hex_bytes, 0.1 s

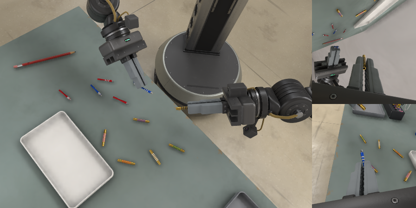R 24 549 313, 49 48 -73, -65 -37 -67, 3. L 141 495 225, -97 25 -2, -15 -65 -74, 6. Camera 636, 10 90 42, 99 -11 0

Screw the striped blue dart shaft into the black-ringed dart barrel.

81C89C8488078FD6AAFFC8028027FE800800800FFF
